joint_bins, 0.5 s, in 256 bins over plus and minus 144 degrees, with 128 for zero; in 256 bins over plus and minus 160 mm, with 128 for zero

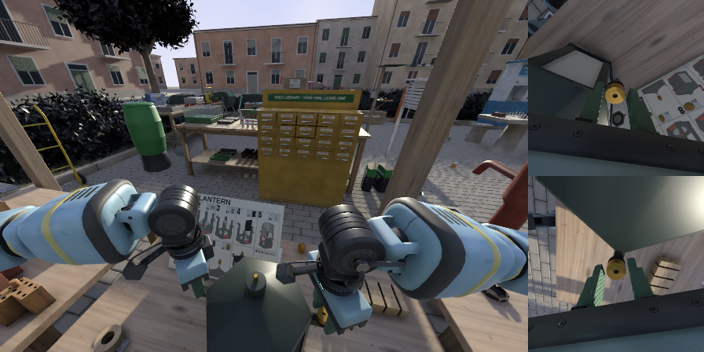R joints 110 34 -82 125 -91 96 -16, 379 -107 959, 0 0 -100, 96 28 0, 33. L joints 115 42 -88 118 91 -92 18, 431 163 959, 0 0 -100, 85 53 0, 33. Torso joints 423. Base. Camera 197 3 1360, 88 3 -47, 4 -100 0

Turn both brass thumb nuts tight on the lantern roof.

127 128 128 128 128 129 74 75 128 128 128 128 128 128 182 76 128 128 128 128
